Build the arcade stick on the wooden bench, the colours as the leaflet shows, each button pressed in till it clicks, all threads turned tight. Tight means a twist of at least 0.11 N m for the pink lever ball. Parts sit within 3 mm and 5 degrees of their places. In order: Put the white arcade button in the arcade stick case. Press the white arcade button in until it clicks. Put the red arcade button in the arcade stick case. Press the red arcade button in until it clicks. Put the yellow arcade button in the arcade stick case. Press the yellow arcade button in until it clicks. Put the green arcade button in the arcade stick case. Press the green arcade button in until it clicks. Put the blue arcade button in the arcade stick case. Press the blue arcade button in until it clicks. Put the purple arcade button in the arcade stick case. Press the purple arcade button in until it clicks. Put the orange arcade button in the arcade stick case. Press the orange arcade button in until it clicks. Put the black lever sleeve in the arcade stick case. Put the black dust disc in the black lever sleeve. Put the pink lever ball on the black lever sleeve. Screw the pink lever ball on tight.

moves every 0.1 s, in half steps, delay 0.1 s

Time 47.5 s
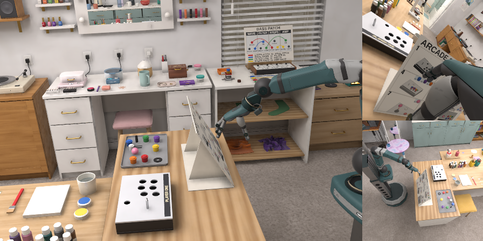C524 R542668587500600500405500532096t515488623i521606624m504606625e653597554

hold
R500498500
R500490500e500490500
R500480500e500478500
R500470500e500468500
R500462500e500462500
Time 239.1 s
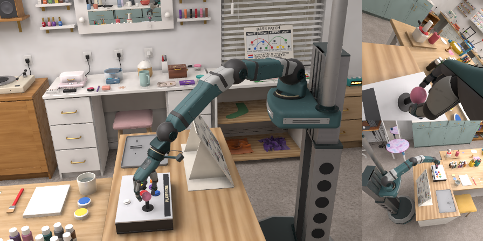C524 R459694530500600500419500442022t514522625i516574625m506543574e545604596

Rt500503499i500499500
Rt500507498i500496499m500500499
Rt501511497i501492498m500500497
hold
Rm500500497
Rm500500497
Rm500500497
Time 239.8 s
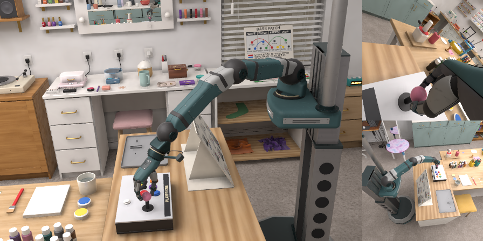C524 R459694530500600500419500442016t515526625i515571625m506543571e545604596

Rm500500497
hold
Rm500500497
hold
Rm500500497
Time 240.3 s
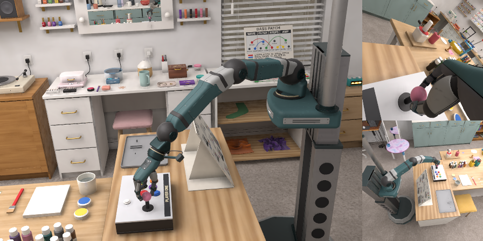C524 R459694530500600500419500442016t515526625i515571625m506543567e545604596

hold
hold
Rm500501499
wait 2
Rt501506499i501494499m500500501
Rt500497500i500503500m500499502
Rt499495500i501505500m500499503
R500500500t494497500i506504500m500500503
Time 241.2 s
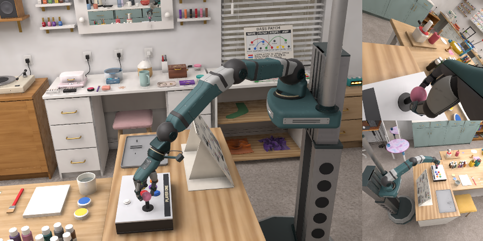C524 R459694530500600500419500442018t515525625i516571625m506544564e545604596

Rt487502500i513499500m500500503
Rt483507500i517493500
Rt485509499i513491500m500500502
Rt494510499i506491499
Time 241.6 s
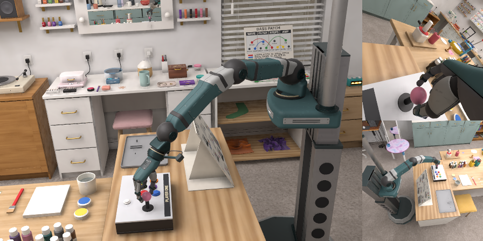C524 R459694530500600500419500442019t502524625i528572625m506543568e545604596

Rt503511500i498491499
Rt508511500i494490498m500500501
Rt509506501i494493499
Ri495495499
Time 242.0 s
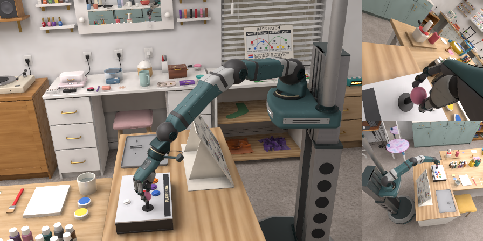C524 R459694530500600500419500442005t497534624i533562625m506544569e545604596

Rt509504500i494495499m500500501
Rt510504499i493496498
Rt512504499i492496498
Rt513505498i492496498
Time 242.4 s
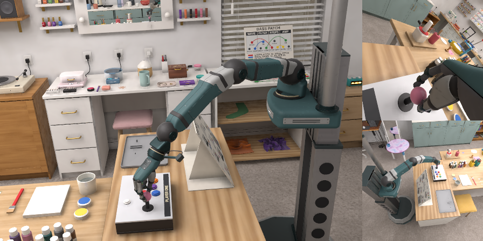C524 R459694530500600500419500442007t499532625i530564625m506544570e545604596

Rt514506498i492495498
Rt513508498i492494498
Rt511509498
Rt506500500i496501500
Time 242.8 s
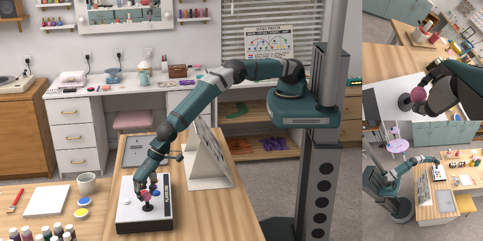C524 R458695530500600500419500442016t510526625i518569625m506544570e545604596

Rt504497499i498504500
Rt503496499i499505500
Rt498497500i503504500
Rt489500500i510501500
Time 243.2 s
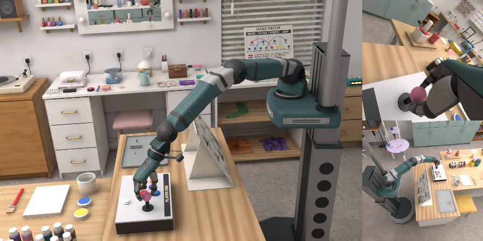C524 R459694530500600500419500442020t516523624i514573625m506544570e545604596

Rt482505500i517495500
Rt482509499i517491500
Rt489510499i510490499
Rt499510500i501491499
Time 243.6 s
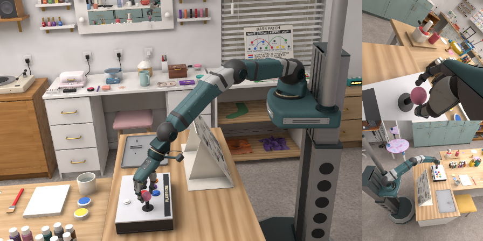C524 R459694530500600500419500442017t499526625i531571625m506544570e545604596

Rt506511500i495490498
Rt508510500i494491498
Rt508505501i495494499
Rt509504500i495495499
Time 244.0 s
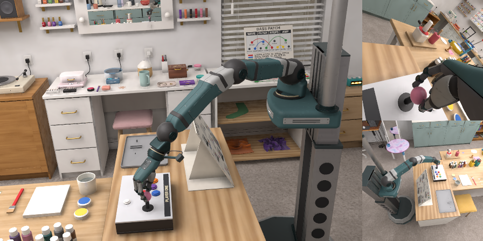C524 R459694530500600500419500442004t497534624i532562625m506544570e545604596

Rt510504500i494496499
Rt511504499i492497498
Rt512504498i491496498
Rt513506498i491496498
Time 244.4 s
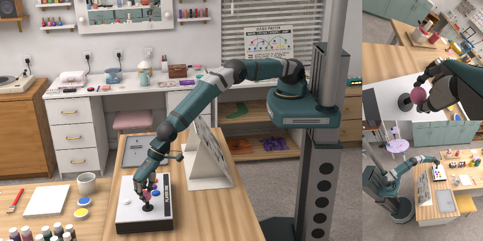C524 R459694530500600500419500442009t501530625i528565625m506544570e545604596

Rt513507498i492494498
Rt512509498i494493498
hold
Rt505499499i498503500
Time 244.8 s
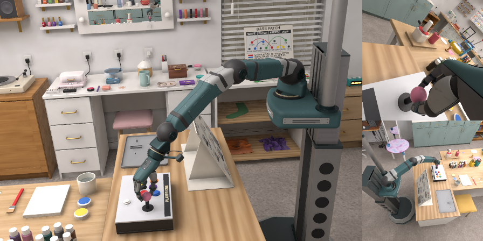C524 R458695530500600500419500442016t512526625i517570625m506544570e545604596

Rt503496499i498506500
Rt500496500i500505500
Rt493498500i507502500
Rt484503500i515497500
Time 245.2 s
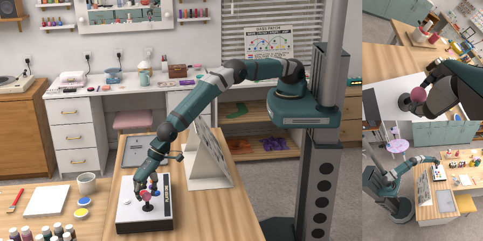C524 R459694530500600500419500442022t516522624i514574625m506544570e545604596

Rt481508500i518492500
Rt486510499i513491500
Rt496510499i505491499
Rt504511500i497490499
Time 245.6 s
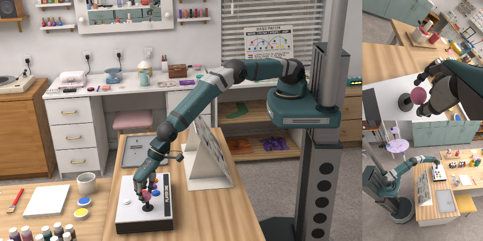C524 R459694530500600500419500442014t496527625i533568625m506544570e545604596

Rt508511500i494490498
Rt508506501i495494499
Rt508505500i495495498
Rt509504500i494496498
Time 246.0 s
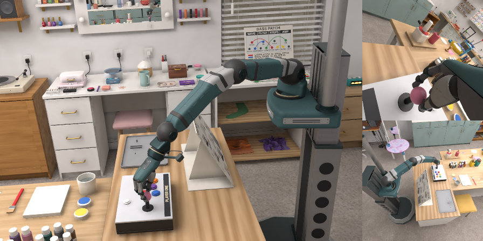C524 R459694530500600500419500442004t498534625i532562625m506544570e545604596

Rt511504499i493496498
Rt512504499i492496498
Rt513505498i491496498
Rt513506498i491495498
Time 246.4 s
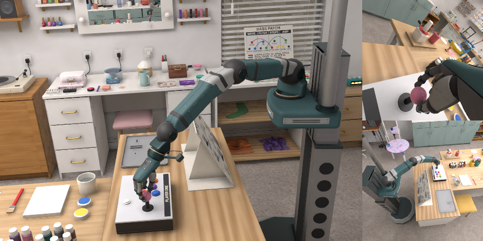C524 R459694530500600500419500442011t503530625i526566625m506544570e545604596

Rt512508497i492493498
Rt510509497
Rt505500500i497502500
Rt503497500i498505500
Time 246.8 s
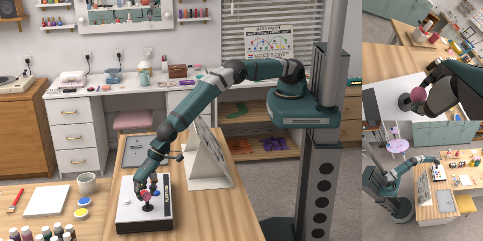C524 R458695530500600500419500442016t513525625i515570625m506544570e545604596

Rt502496500i499506500
Rt496498500i504504500
Rt487501500i512499500
Rt481506500i518493500
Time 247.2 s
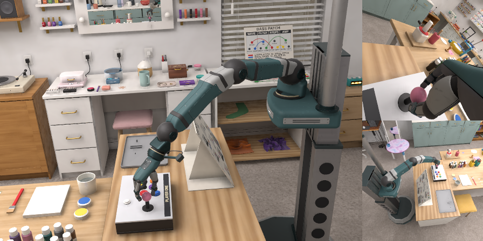C524 R459694530500600500419500442023t515522625i515575625m506544570e545604596

Rt483509499i516491500
Rt492510499i509491500
Rt502511500i500491499
Rt507511500i494490498
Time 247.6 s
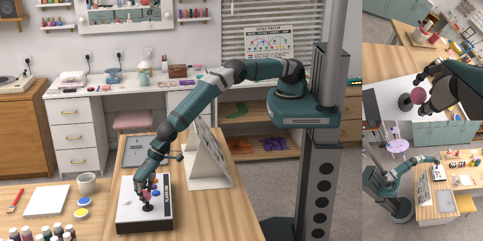C524 R459694530500600500419500442011t495529624i534567625m506544570e545604596

Rt509507501
Ri495495499
Rt509504500i495495499
Rt510504499i494496498
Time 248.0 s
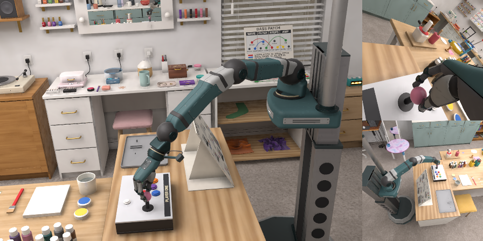C524 R459694530500600500419500442005t498534625i531563625m506544570e545604596

Rt512503499i493496498
Rt513504499i491497498
Rt515505498i491496498
Rt515506498i491495498
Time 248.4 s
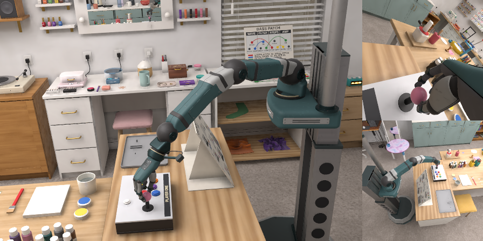C524 R459695530500600500419500441009t501531624i527565625m506544570e545604596

Rt515507498i493494498
Rt512499500i495503500
Rt510497501i496505501
Rt509496500i498506500
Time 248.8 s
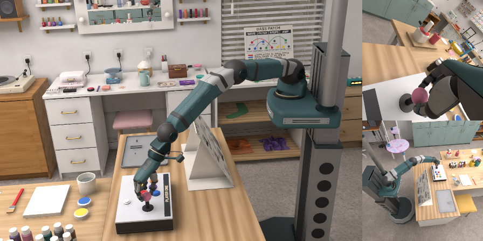C524 R459695529500600500419500441016t508525624i516569625m506544570e545604596

Rt500497500i501504500
Rt491499500i509501500
Rt483504500i516496500
Rt481509500i518491500
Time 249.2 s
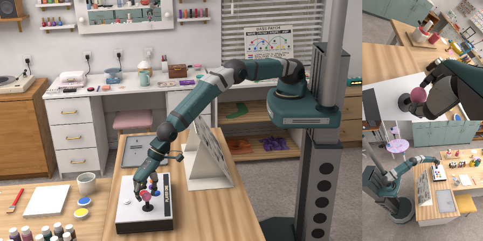C524 R459694530500600500419500442023t515522624i515575625m506544570e545604596

Rt488510499i512491499
Rt497510500i503491499
Rt505511500i496490499
Rt508510500i493490498
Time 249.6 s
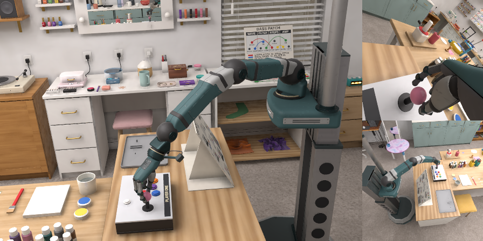C524 R459694530500600500419500442008t495531624i535565625m506544570e545604596

Rt508506501i495494499
Rt509504500i495495498
Rt510504500i494496498
Rt512503499i493497498
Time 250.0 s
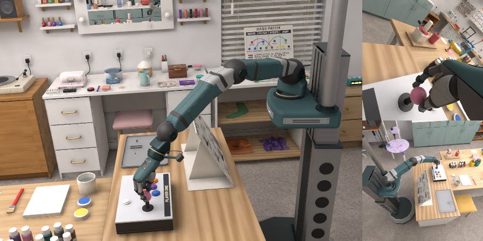C524 R459694530500600500419500441004t498534624i531563625m506544570e545604596

Rt514503499i491497498
Rt517503499i491497498
Rt519503500i490497499
Rt518504500i492495499
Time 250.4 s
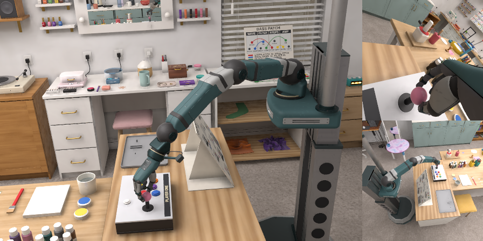C524 R458695530500600500419500441009t500531623i522567625m506544570e545604596

R503496501t518505500
Rt514502500i498495499
R505496497t514496501i499502500
Rt514491502i499507500
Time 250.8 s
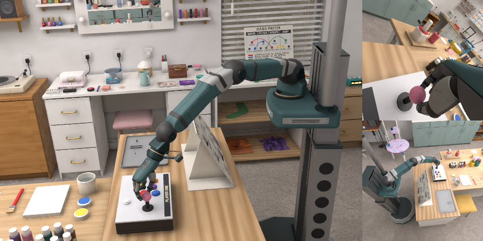C524 R458695530500600500419500441011t503530623i515568625m506544570e544604596

Rt512493501
hold
R496500505t500498500
Rt499499500i501501500
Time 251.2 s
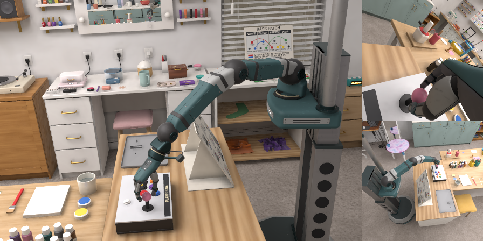C524 R459694529500600500419500441023t516522624i514575625m506544570e545604596

Rt500501500i500499500
Rt500499500i500499500m500500501
Ri500499500m500500504
Rt499498500m500500503
R501492502t499490500i500508500
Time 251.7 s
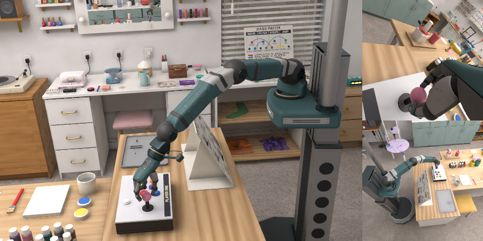C524 R459694530500600500419500442023t516521624i515574625m506543572e545604596

R502468503t499481500i500518500m500500501
R506440506t500483500
R513420511
R521410515
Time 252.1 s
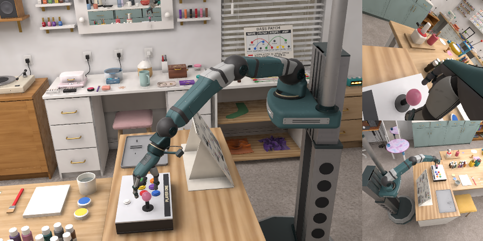C524 R459688530499600500419500442046t515505624i515590625m506543574e546598597

R528410520
R532418523
R529432522
R523452519
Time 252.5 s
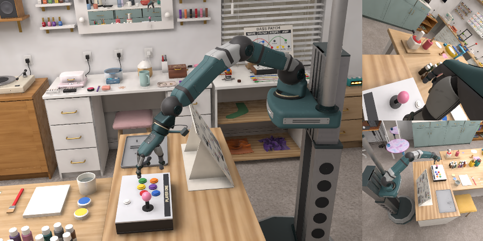C524 R464670534499600500419499442052t515501624i515592625m506543574e552581601

R513476511
hold
hold
hold
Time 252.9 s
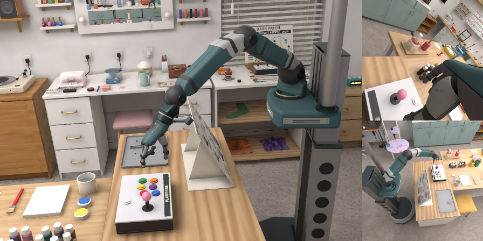C524 R468663537499600500419499442052t515501624i515592625m506543574e555574604

hold
hold
hold
hold
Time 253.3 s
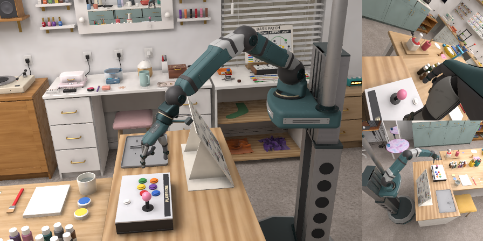C524 R468663537500600500419500442052t515501624i515592625m506543574e555574603

hold
hold
hold
hold
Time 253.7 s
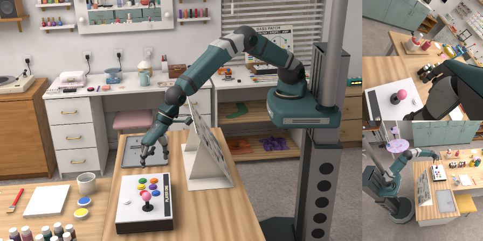C524 R468663537500600500419500442052t515501624i515592625m506543574e555574603

done
